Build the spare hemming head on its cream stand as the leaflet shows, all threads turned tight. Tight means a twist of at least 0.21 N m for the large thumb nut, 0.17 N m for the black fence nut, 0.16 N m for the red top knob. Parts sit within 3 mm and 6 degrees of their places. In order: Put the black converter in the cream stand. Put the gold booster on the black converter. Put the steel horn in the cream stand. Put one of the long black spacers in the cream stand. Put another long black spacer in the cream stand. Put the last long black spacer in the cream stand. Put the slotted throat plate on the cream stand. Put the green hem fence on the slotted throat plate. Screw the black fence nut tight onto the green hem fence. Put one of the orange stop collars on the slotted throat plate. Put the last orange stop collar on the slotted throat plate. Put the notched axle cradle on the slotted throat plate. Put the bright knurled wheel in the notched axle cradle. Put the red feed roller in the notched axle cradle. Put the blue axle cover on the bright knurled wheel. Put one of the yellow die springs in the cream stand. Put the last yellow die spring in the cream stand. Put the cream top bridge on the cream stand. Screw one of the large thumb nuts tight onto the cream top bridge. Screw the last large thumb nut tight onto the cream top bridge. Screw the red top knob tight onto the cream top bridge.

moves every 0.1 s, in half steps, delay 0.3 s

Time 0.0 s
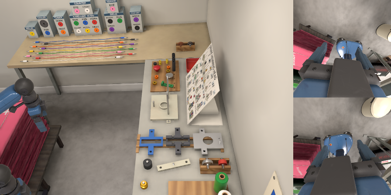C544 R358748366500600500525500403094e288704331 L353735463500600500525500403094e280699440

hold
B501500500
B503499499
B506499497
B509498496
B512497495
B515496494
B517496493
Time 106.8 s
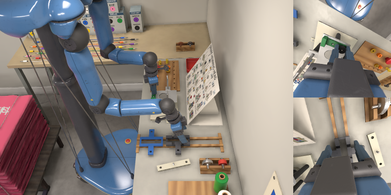C544 R522778464534594498494500400074e422720474 L485765536500600500492500600023e422720584

hold
L500502500500502500500
hold
hold
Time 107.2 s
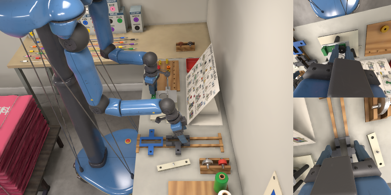C544 R522778464534594498494500400074e422720474 L485765536500600500542500591023e422720584

L500502500500500500510
L500502500500500500509
hold
hold
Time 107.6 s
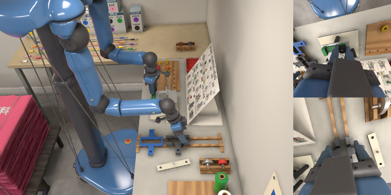C544 R522778464534594498494500400074e422720474 L485765536500600500543500590023e422720584

L500500500500492500500
L500500500500452500500
L500498500500410500500
L500498500500392500500
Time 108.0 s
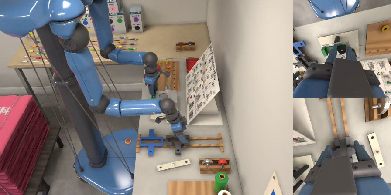C544 R522778464534594498494500400074e422720474 L485766536500600500542500591032e422720584

L500500500500388500500
L500500500500386500500
L500500500500386500500
L500498500500388500500
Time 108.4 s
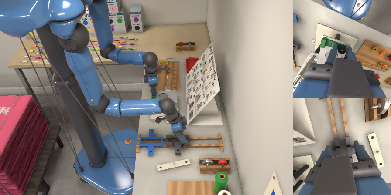C544 R522778464534594498494500400074e422720474 L485766536500600500478500598032e422720584

L500498500500388500500
L500500500500388502500
L500500500500386502500
L500500500502386500500
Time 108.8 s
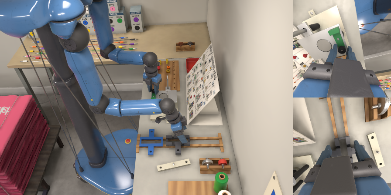C544 R522778464534594498494500400074e422720474 L485766536500600500412501547032e422720584

L500500500502388500500
L500500500500388500500
L500498500500386500500
L498498500500386500500
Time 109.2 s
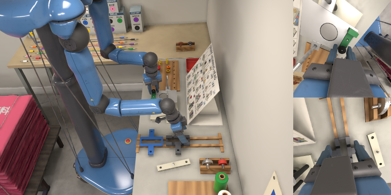C544 R522778464534594498494500400074e422720474 L485766536500600500407500464032e423720584

L500500500500386500500
L500500500500388500500
L500498500500388500500
L500498500500388500500
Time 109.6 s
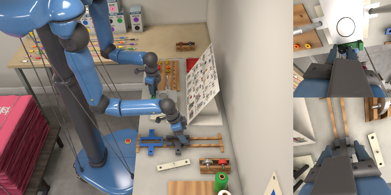C544 R522778464534594498494500400074e422720474 L485765536500600500466500406032e423720584

L500500500500386500500
L498500500500386500500
L498500500500394500500
L500500500500434500500
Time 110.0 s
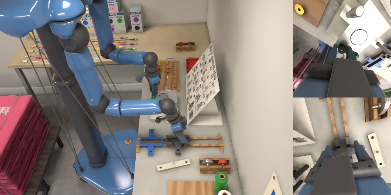C544 R522778464534594498494500400074e422720474 L485765536500600500549500413032e423720584

hold
hold
hold
L500500500502500500478
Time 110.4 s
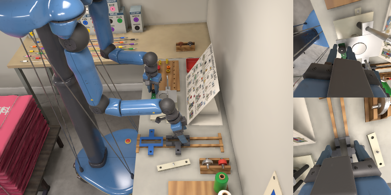C544 R522778464534594498494500400074e422720474 L485766536500600500590500457032e422720584

hold
hold
hold
hold
hold
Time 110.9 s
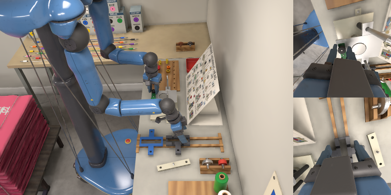C544 R522778464534594498494500400074e422720474 L485766536500600500590500457032e423720584

L500498500498526500500
L500498500498572500500
L500498500500602500500
L500500500500612500500
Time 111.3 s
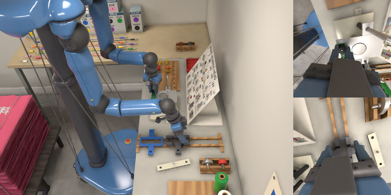C544 R522778464534594498494500400074e422720474 L485766536500600501590500457023e423720584

L500500500500612500500
L500500500500612500500
L500500500500614500500
L500500500500614500500
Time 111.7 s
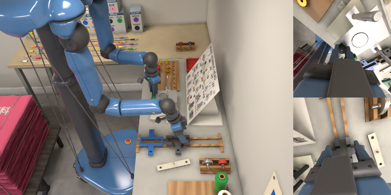C544 R522778464534594498494500400074e422720474 L485766536500600500544500410023e423720584

L500500500500614500500
L500500500498612500500
L500500500498612500500
L500500500500614500500
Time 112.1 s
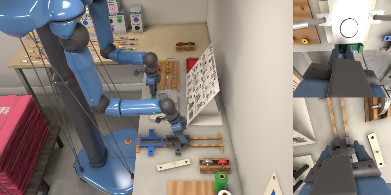C544 R522778464534594498494500400074e422720474 L485766536500600500461500408023e423720584

L500500500500614500500
L500500500500614500500
L500500500500612500500
L500500500500612500500
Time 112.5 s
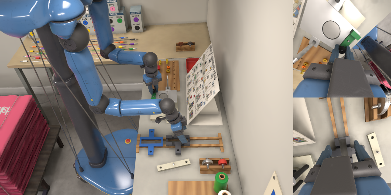C544 R522778464534594498494500400074e422720474 L485766536500600500405500469023e422720584

L500500500500614500500
L500500500500614500500
L500500500500612500500
L500500500500612500500
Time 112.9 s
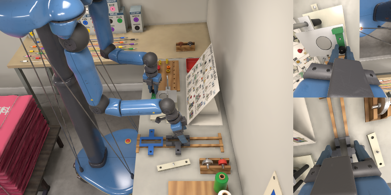C544 R522778464534594498494500400074e422720474 L485766536500600500414500551023e422720584

L500500500500614500500
L500500500500614500500
L500500500500588500500
L500500500500542500500
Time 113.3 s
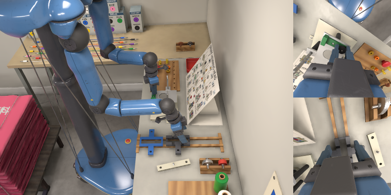C544 R522778464534594498494500400074e422720474 L485766536500600500483500599023e422720584

hold
hold
L500500500500500500510
L500500500500500500509
